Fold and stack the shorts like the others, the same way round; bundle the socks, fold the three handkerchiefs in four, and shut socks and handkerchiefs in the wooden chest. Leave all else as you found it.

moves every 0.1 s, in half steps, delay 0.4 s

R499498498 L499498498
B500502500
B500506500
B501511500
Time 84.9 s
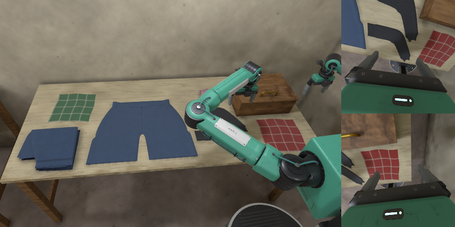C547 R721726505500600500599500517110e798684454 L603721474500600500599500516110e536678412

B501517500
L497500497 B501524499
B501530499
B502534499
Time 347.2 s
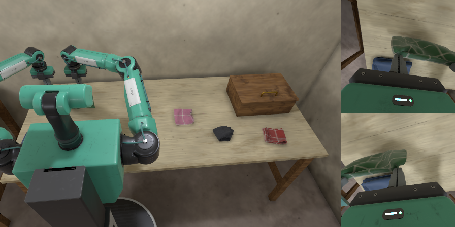C547 R378728515500600501600500507002e462665472 L333729511501600500600499508002e287673430

R554492496 L554492494
R562492494500498500500 L561492492
R567492489 L566492488
R570492488e564488499 L572494485
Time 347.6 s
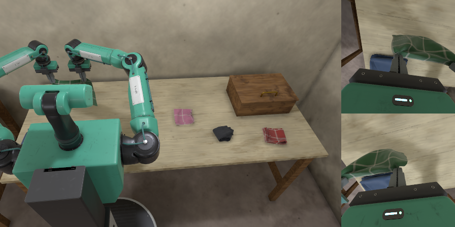C547 R386723516500600501600500508002e470662472 L341723512500600500600500509002e291670434

R573494485e568490498 L573494485502498499500
R576496481e569490495 L576494481
R576496480 L576496480
R574496480 L574496476e538490526
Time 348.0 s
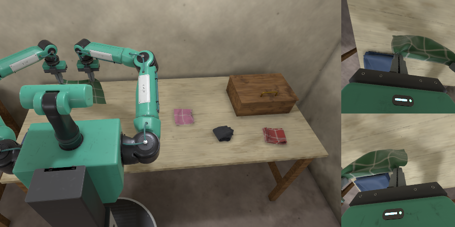C547 R400722514500600501600500509002e484659473 L355722510500600500600500509002e297669439

R569496480497498499500 L570496475e537488524
R566496477 L567496474
R565498473 L565498473500498500500
R563498469 L563498469
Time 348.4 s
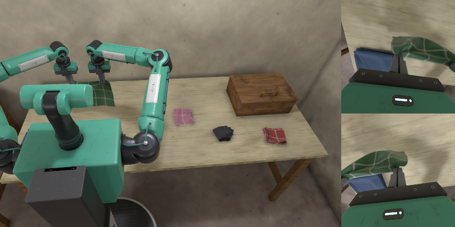C547 R414721511500600501600500509002e496656471 L369721507500600500600500510002e301668442

R566500464500498500500 L565498462
R565500458 L565498458
R566500453 L566500453
R565498452e564498467 L564500450e536490516
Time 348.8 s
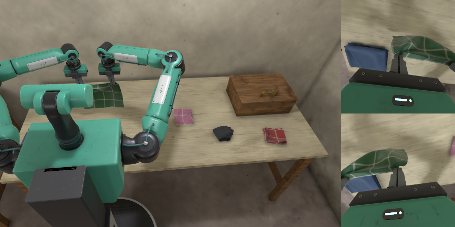C547 R428721506500600500599500510002e511656468 L384721501500600500599500511002e308665446

R562500450e562498466 L563500446499498498500e535488514
R559500447e560506466 L560500445
R555500447e557508465 L554500445
R548502447e551506465 L550502447
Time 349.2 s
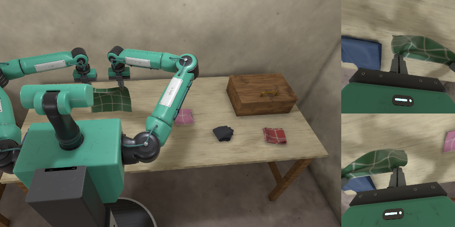C547 R444721496500600500599500511002e530656460 L400721491500600501599500511002e317663451

R541502450500498500500e544506468 L542502448
R536502450 L536500448
R529502448 L528500449
R525502448 L525504448
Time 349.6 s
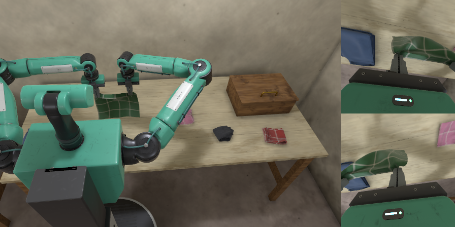C547 R457722485500600501599500511002e543656452 L412722480500600500599500512002e324661453

R523502448 L522504446
R520504447 L522504446
R519506450e523502476 L519504450
R517506455 L517506455
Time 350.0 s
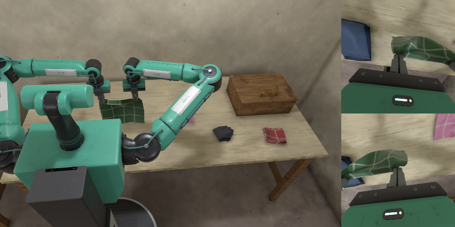C547 R463722476500600501599500512002e550658447 L418722471500600501599499512002e327660454

R511504466 L511506466
R506502476 L507504478
R502502489 L502502489
R498502494 L500502494
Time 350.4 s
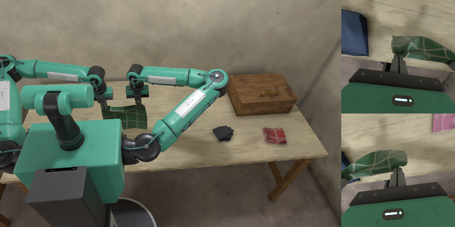C547 R469724464500600501599500512002e558659440 L424724459501600501599499512002e332658456

R497502497 L497502497
R497502499 L497502499500498500500
L499502498
R499500498 L499502498
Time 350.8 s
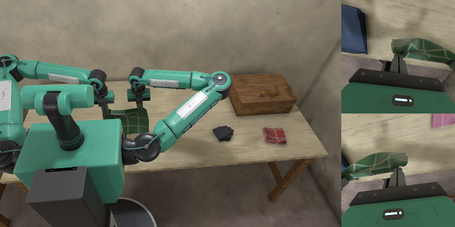C547 R470725462500600500599500512002e559660438 L425725456501600500599499512002e334659456

hold
R499500496
hold
hold
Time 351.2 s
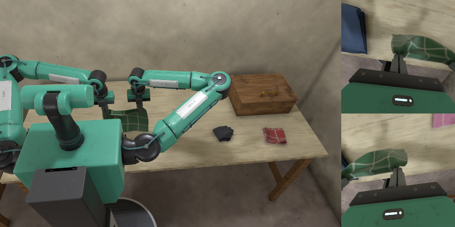C547 R470725462500600500599500512002e559660439 L425725456501600500599499512002e334659456

R497498499
hold
hold
hold
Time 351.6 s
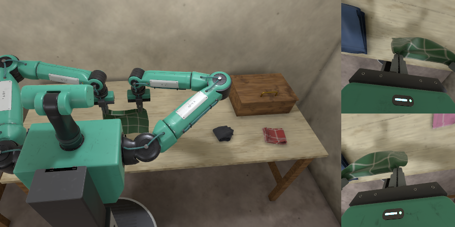C547 R470726462500600500599500512002e559661438 L425726456501600500599499512002e334659456

R497498497 L497500497
R494498496
hold
L497498497
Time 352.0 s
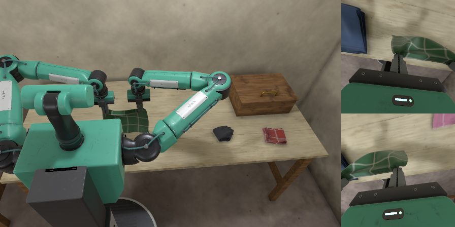C547 R470726462500600500599500512002e559661439 L425726456501600500599499512002e334659456

R499498498
hold
hold
L497500499
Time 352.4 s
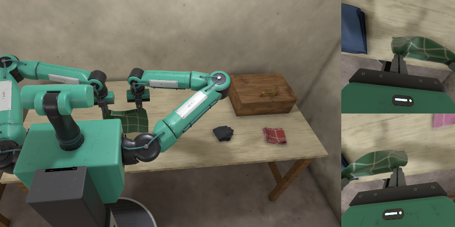C547 R469726461500600500599500512002e559660439 L425726456501600500599499512002e333659456

R498500501 L496502501
R497504503 L497504503
R496508506 L498506505e504500500
R496512512 L496512512
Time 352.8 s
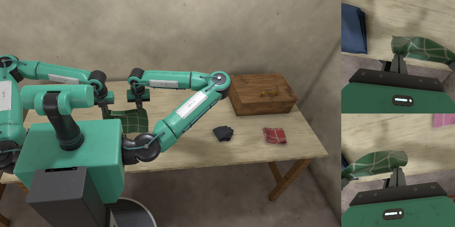C547 R469726462500600500599500512002e559660439 L425726456501600500599499512002e333659456

R496518519 L495518519
R495526526 L493528526
R494532534 L494532534
R493536539 L493536539
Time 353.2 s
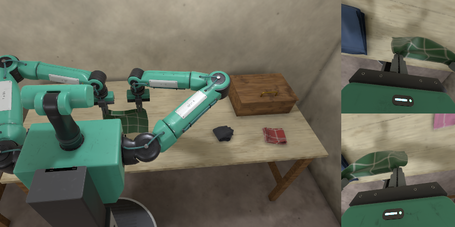C547 R469728464500600500599500512002e558661440 L424728458500600500599500512002e333660456

R494536541e481508522 L493536539
R494536541e479508523 L493536539
R492534541 L492536541
R493536543 L494538545
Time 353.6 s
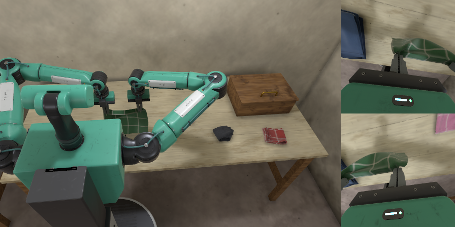C547 R468734470500600500599500512002e557663443 L424734464500600500599500512002e333663457

R494538545 L494538547
R494538545 L493536543
R492534541 L493534539
R494530534 L494532534
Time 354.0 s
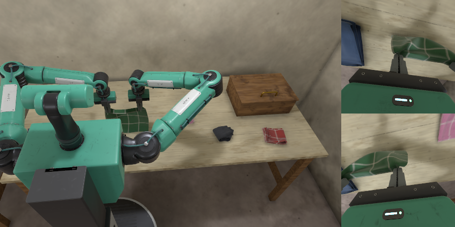C547 R467742479500600500599500512002e553666448 L422742474500600500599500512002e333669459

R494528530 L495530532
R495528527 L496528529
R495528527 L495528526
R497526525 L494526524
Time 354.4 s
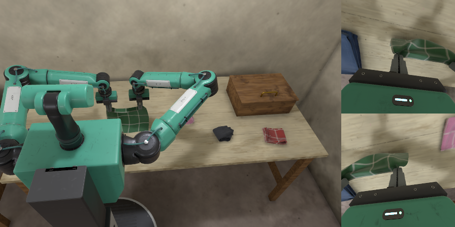C547 R466751490500600500599500512002e548671453 L421751485500600500599500512002e334676460

R496524523e480508516 L496524523e512512504
R496522519 L496524519
R497518514 L498520516
R497510508 L498512507
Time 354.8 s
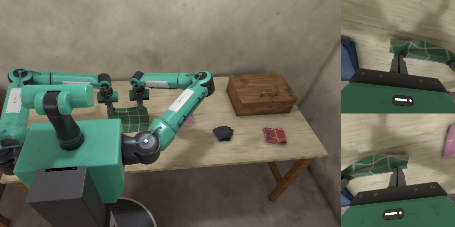C547 R465758496500600500599500512002e545674457 L420758491500600500599500512002e336681461

L498502501
R499498498
hold
hold
